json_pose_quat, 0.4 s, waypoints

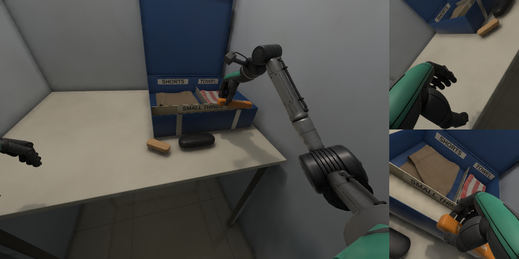R 651 -369 176, 0 9 -100, 100 -8 0, 25, tips 15 27 124, 21 68 125, 4 67 125, -12 67 122, -28 65 109. L 492 227 133, 11 -6 -99, -82 56 -13, 62, tips 15 -8 124, 21 -85 126, 4 -86 125, -13 -86 122, -28 -88 109. Base. Head -22 24. Camera 201 -35 432, 71 -34 -61, -36 -93 10
{"right": {"position": [0.651, -0.369, 0.176], "rotation": [0.033, -0.735, -0.677, -0.034], "gripper": 0.025, "thumb": [0.015, 0.027, 0.124], "index": [0.021, 0.068, 0.125], "middle": [0.004, 0.067, 0.125], "ring": [-0.012, 0.067, 0.122], "little": [-0.028, 0.065, 0.109]}, "left": {"position": [0.492, 0.227, 0.133], "rotation": [0.033, -0.465, 0.883, -0.054], "gripper": 0.062, "thumb": [0.015, -0.008, 0.124], "index": [0.021, -0.085, 0.126], "middle": [0.004, -0.086, 0.125], "ring": [-0.013, -0.086, 0.122], "little": [-0.028, -0.088, 0.109]}, "base": [0.000, 0.000, 0.000], "head": [-0.383, 0.419]}

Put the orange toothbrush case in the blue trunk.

{"right": {"position": [0.705, -0.436, 0.160], "rotation": [0.039, -0.736, -0.675, -0.046], "gripper": 0.010, "thumb": [0.014, 0.043, 0.120], "index": [0.021, 0.059, 0.123], "middle": [0.004, 0.063, 0.124], "ring": [-0.013, 0.064, 0.121]}, "left": {"gripper": 0.063, "thumb": [0.015, -0.007, 0.124], "index": [0.021, -0.086, 0.125], "ring": [-0.012, -0.085, 0.122], "little": [-0.027, -0.088, 0.109]}}
